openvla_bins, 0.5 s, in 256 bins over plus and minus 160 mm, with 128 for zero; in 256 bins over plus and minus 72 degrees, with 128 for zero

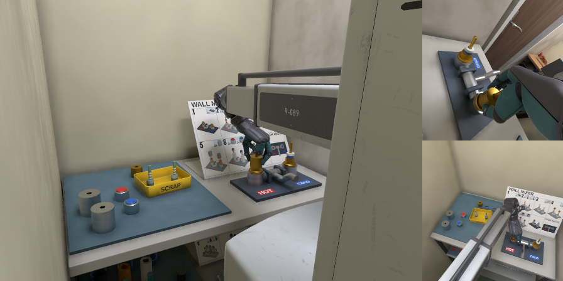R 154 63 987, -2 96 28, 89 14 -43, 33, tips 16 22 122, 25 69 123, 7 71 123, -8 28 64, -17 31 56. Base. Camera 433, 2 -96 -28

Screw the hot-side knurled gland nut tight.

128 128 127 128 133 129 117 128 119 129 128 136 129 128 135 129 128 128 131 128 128 128 128 128 128
